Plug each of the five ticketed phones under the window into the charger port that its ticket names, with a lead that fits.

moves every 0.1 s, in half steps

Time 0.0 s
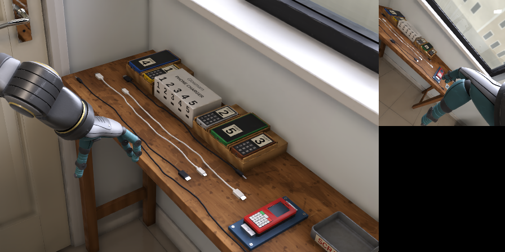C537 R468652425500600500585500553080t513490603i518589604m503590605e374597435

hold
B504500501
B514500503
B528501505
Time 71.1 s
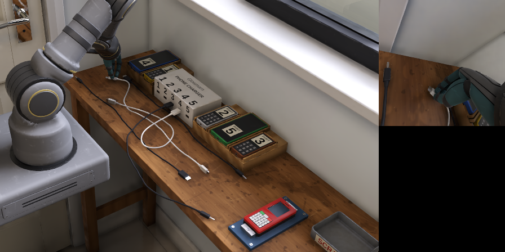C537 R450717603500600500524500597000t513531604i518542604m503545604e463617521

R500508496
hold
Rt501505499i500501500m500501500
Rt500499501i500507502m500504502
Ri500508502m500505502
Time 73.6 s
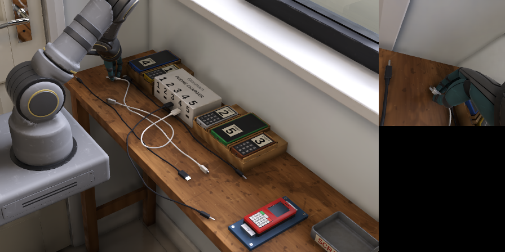C537 R450718603500600500522500598012t513528604i517550605m503556608e464618521

R502502500m501496499
R502504502m500493498
Rt500501500
Ri501500501m500495498
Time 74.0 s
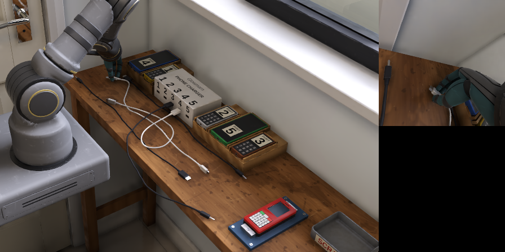C537 R450719603500600500522500598012t512527605i517549605m503553607e464618522

R502506500t500501500i501502501m500497498
Ri501503501
R500508498t501501499i500504501m500498498
R500510498i500504501
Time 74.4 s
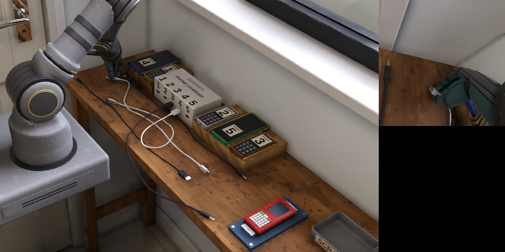C537 R451719603500600500522500598012t513526605i518550605m503552605e464619522

R500510496i500504501
Rt500503499m501499499
R500506496i500501500
hold
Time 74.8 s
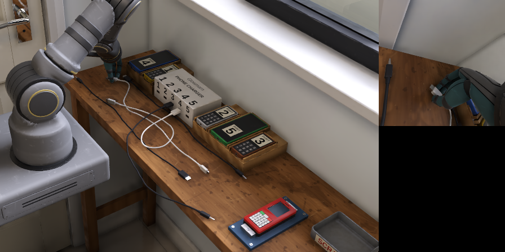C537 R450720603500600501522500598014t513526604i518553606m504552604e465619522

Ri500499500m500498500
Rt500508498i499493498m500499500
Rt501517494i499487495m500496498
Rt502525490i499481493m500492497
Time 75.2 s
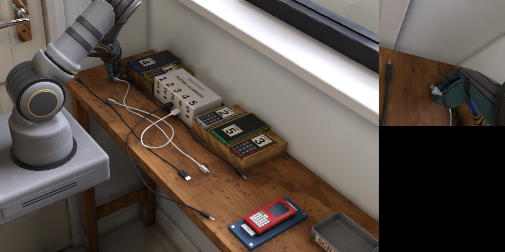C537 R450720603500600501522500598011t513528604i518552605m504552604e465619522

Rt502522491i499483494
Rt502523491i499484494m500492497
Rt502521491i499485494m500493497
Rt503523490i499484494m500492497
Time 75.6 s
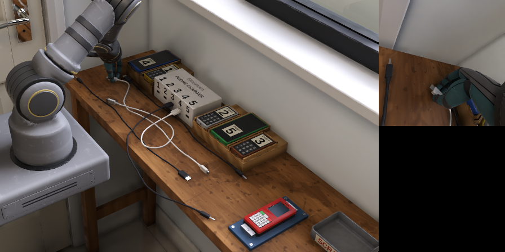C537 R450720603500600500522500598010t513528604i518551605m504552605e465619522

R500504498t504530484i498479490m500490495
R500502498t504531484m500489495
Rt504531484i498478490m501488495
hold
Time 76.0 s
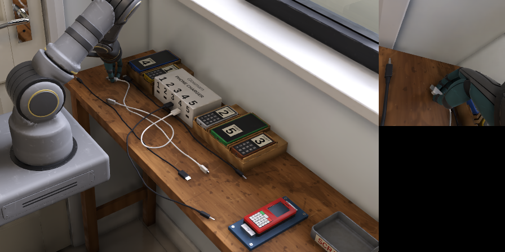C537 R450720603500600500522500598010t512528604i518550605m504551605e465619522

Rt504528486i497480491m501489495
Rt504526489i499483493m500491496
Rt504522491i499485495m500492497
Rt503520492i498487495m500493497
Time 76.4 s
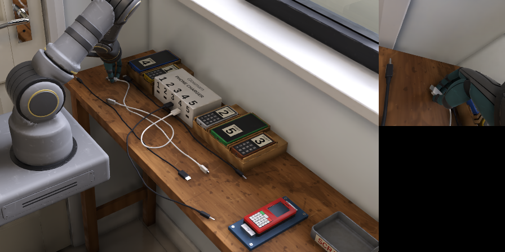C537 R450720603500600500522500598010t513528604i519550605m504551605e465619522

Rt503518494i498489496
Rt502514495i498491497m500496498
Rt502513496i499493497
hold
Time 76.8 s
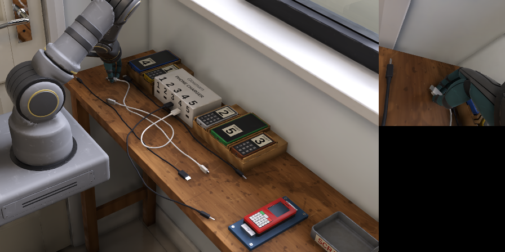C537 R450720603500600500522500598011t513527604i518551605m504551604e465619522

R502496498t503520493i500488496m500494498
R502484496t504527488i499483493m500491496
R505470494500504500500t504532484i498479491m500489495
R507454493500510500500t504530485i498480491
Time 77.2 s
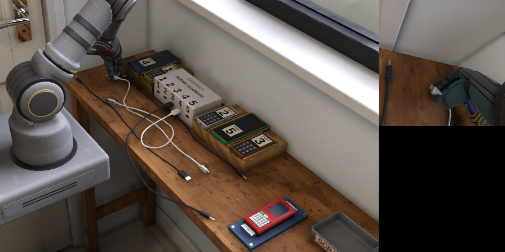C537 R451717602500600500523500597010t513528604i520550605m503551604e463617521

R509444487502520498500t504528487i498481492m501490496
R512442483502532498500t504526488i496484493m501491496e469458471
R516444476502542498500t503522491i495488495m500493497
R521450468502546500500t503517494i495491497m500494498
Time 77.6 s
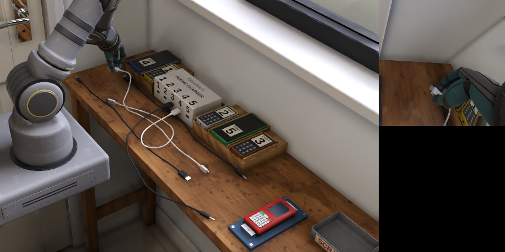C537 R453708600500600501540499592011t513527604i519550605m503551605e458610517

R526460462502548498500t503513495i498493497m500496498
R530468457502548498500t503511497i499494498
R533478453502550498500t502509497i500494498
R533484449502550498500t502515495i499490497m500495498
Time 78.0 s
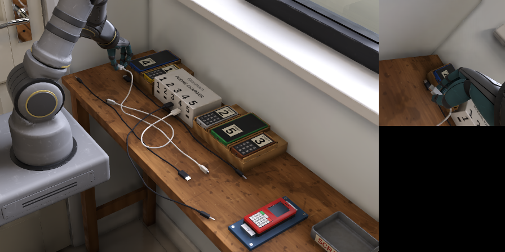C537 R457703594501600502560497580011t514527604i518551606m504551604e452605512

R535490447502550498500t502524490i499485494m500493497
R535492447502548496500t503529486i499481491m500491496
R535494447502548496500t503529486i500480491
R535494447500548496500
